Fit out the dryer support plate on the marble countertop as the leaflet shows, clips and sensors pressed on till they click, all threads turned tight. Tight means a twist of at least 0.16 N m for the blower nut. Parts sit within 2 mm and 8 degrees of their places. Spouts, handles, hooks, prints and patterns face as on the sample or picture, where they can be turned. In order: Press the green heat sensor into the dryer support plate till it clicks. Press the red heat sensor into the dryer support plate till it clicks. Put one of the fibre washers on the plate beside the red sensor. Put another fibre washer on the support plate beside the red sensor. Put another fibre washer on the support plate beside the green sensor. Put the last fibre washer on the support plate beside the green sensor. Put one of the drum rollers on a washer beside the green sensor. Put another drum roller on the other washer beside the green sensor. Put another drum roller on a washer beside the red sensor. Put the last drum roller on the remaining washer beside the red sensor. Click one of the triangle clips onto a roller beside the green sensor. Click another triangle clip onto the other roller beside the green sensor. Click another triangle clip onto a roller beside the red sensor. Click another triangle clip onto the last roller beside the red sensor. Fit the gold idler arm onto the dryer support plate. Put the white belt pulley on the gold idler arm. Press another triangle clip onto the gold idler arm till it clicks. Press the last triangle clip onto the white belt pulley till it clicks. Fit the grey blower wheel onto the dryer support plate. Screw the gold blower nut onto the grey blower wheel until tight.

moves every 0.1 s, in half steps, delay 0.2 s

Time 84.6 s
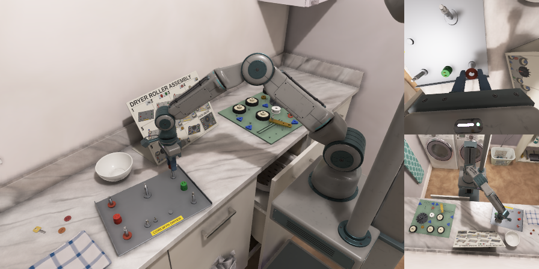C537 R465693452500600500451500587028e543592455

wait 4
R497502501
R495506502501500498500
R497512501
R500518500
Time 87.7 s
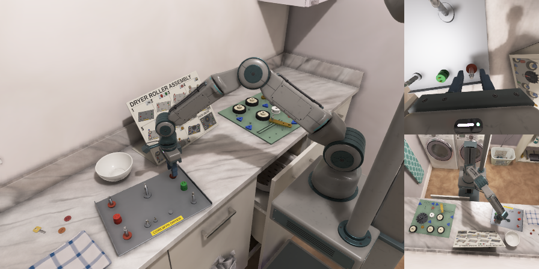C537 R465697453501600500451500587038e541594456

R595494572500528500500
R595500572500528500503
R595500570500526500500
R595500570500526500500
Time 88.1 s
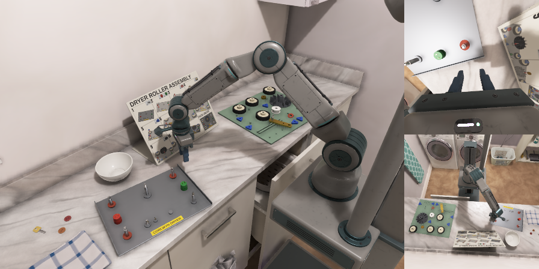C537 R477688462500600500461500592038e554582459

R596500573498526499500
R596500573498526499500
R595500570500526500500
R595500570500526500500
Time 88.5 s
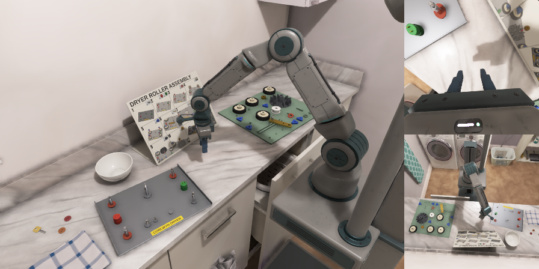C537 R499688478500600500481500598041e566575462

R594498569501526498500
R595500572501526498500e552486517
R593500571500528500500
R595500570500528500500
